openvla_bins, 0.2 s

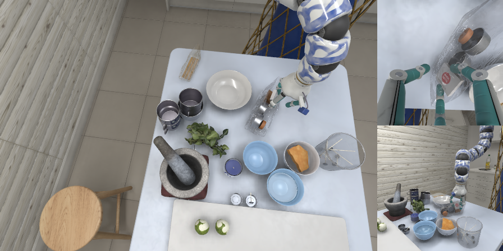R 334 -92 763, -5 32 95, -89 -45 11, 48, tips 0 -32 147, 27 15 147, -28 16 146. Camera 761, -2 -35 -94

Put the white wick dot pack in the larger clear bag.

129 128 128 128 128 129 96 128 123 128 135 133 129 121 132 129
